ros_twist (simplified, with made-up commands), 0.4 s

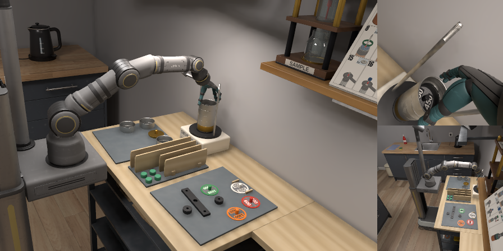R 694 -9 1064, 0 -1 -100, 100 -1 0, 81, tips 13 -10 103, 20 90 104, 5 89 105. Base. Camera -255 -1155 1663, 54 72 -44, 82 -56 8

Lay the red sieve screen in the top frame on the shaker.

twist: {linear: {x: 0.000, y: -0.001, z: 0.021}, angular: {x: 0.00, y: 0.00, z: 0.00}}
gripper: {position: 0.081}
thumb: {thumb_x: 0.000, thumb_y: 0.000, thumb_z: 0.000}
index: {index_x: 0.000, index_y: 0.000, index_z: 0.000}
middle: {middle_x: 0.000, middle_y: 0.000, middle_z: 0.000}
cmd_vel: {linear: {x: 0.000, y: 0.000}, angular: {z: 0.000}}
